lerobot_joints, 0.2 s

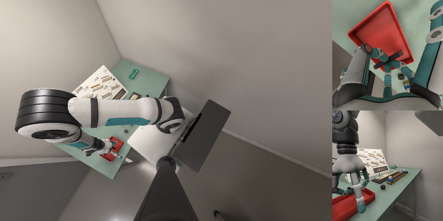R joints -52 48 115 0 16 127, 334 347 50, 0 0 -100, 25 -97 0, 9, tips 0 -11 131, 109 -35 131, 7 11 132, -7 11 132, -109 -36 132. Torso joints 857. Base. Camera -25 145 927, 21 -30 -93, -81 -59 0
{"j1.pos": -51.6, "j2.pos": 48.4, "j3.pos": 115.3, "j4.pos": 0.4, "j5.pos": 16.4, "j6.pos": 126.7, "grip.pos": 6, "thumb_x.pos": 0.0, "thumb_y.pos": -11.3, "thumb_z.pos": 131.2, "index_x.pos": 109.1, "index_y.pos": -35.4, "index_z.pos": 131.4, "middle_x.pos": 7.0, "middle_y.pos": 10.7, "middle_z.pos": 131.7, "ring_x.pos": -7.1, "ring_y.pos": 11.0, "ring_z.pos": 131.6, "little_x.pos": -108.7, "little_y.pos": -35.6, "little_z.pos": 131.7, "t1.pos": 857.2, "forward.pos": 0.0, "left.pos": 0.0, "turn_left.pos": 0.0}

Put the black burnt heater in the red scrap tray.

{"j1.pos": -51.6, "j2.pos": 48.3, "j3.pos": 115.3, "j4.pos": 0.3, "j5.pos": 16.4, "j6.pos": 126.7, "grip.pos": 0, "thumb_x.pos": 0.0, "thumb_y.pos": -4.2, "thumb_z.pos": 126.9, "index_x.pos": 112.0, "index_y.pos": -36.3, "index_z.pos": 128.7, "middle_x.pos": 2.9, "middle_y.pos": 2.7, "middle_z.pos": 124.7, "ring_x.pos": -3.1, "ring_y.pos": 2.0, "ring_z.pos": 124.6, "little_x.pos": -111.5, "little_y.pos": -36.4, "little_z.pos": 129.3, "t1.pos": 857.2, "forward.pos": -0.1, "left.pos": 0.0, "turn_left.pos": 0.0}
